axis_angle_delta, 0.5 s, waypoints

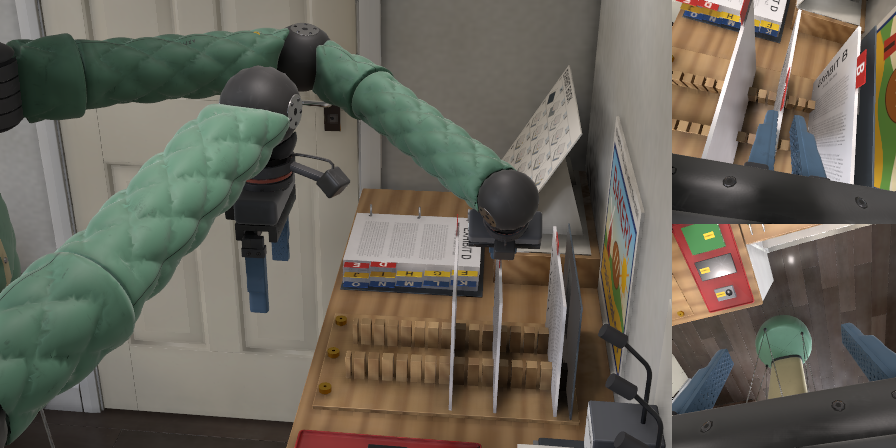R 625 -147 488, 0 0 -100, 0 -100 0, 110. L 900 337 273, -1 65 -76, 100 2 0, 14. Base. Camera 869 -1155 1081, -14 88 -46, 99 15 -2

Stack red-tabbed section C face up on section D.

right position: 0.0 0.0 0.0
left position: -0.1 0.1 -6.1; rotation: 0.75 0.66 -0.04 0.1
base: 0.0 0.0 0.0
